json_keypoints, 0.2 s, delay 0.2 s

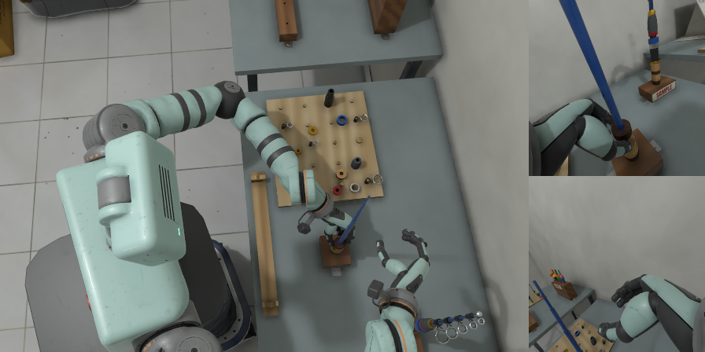R 516 -175 410, 4 87 -50, 100 -5 -1, 38, tips 13 14 104, 18 65 105, 3 65 106. L 489 -94 104, -17 -43 -89, -93 36 0, 9, tips 13 -24 105, 13 -55 106, 5 -35 60. Base. Camera 225 -274 1305, 12 32 -94, 93 -37 0
{"right": {"points": [511.1, -278.5, 470.2, 487.6, -173.0, 410.6, 545.2, -176.1, 410.2], "thumb": [12.8, 14.2, 104.3], "index": [18.1, 64.5, 105.0], "middle": [3.1, 64.6, 105.5]}, "left": {"points": [508.9, -42.5, 210.9, 475.3, -88.3, 104.2, 502.4, -98.8, 104.1], "thumb": [12.5, -23.7, 104.6], "index": [12.5, -55.4, 105.7], "middle": [5.4, -35.2, 59.6]}, "base": [0.0, 0.0, 0.000]}

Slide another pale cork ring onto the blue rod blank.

{"right": {"points": [511.1, -278.2, 470.3, 487.5, -172.7, 410.6, 545.2, -175.9, 410.3], "thumb": [12.9, 14.0, 104.3], "index": [18.1, 64.6, 105.0]}, "left": {"points": [509.2, -42.1, 199.7, 469.2, -85.4, 93.0, 509.7, -101.0, 93.0], "thumb": [12.4, -13.9, 104.7], "index": [12.9, -64.7, 105.4], "middle": [5.5, -35.4, 61.1]}}
